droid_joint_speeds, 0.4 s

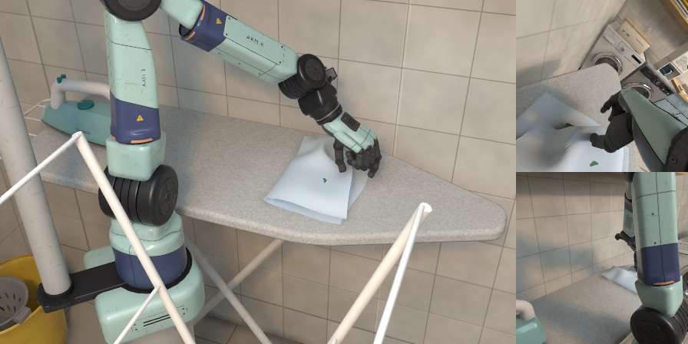R joints -49 11 -49 119 -39 32 78, 469 -47 927, 2 -2 -100, 70 -71 3, 29, tips 15 16 124, 15 77 126, 7 44 74, -10 40 66, -21 39 59. Camera -118 -987 1699, 29 76 -58, 92 -38 -3

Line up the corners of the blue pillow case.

[0.02, 0.02, 0.01, -0.02, 0.04, 0.02, -0.06, 0.70, 0.000, 0.000, 0.000, 0.000, 0.000, 0.000, 0.000, 0.000, 0.000, 0.000, 0.000, 0.000, 0.000, 0.000, 0.000]
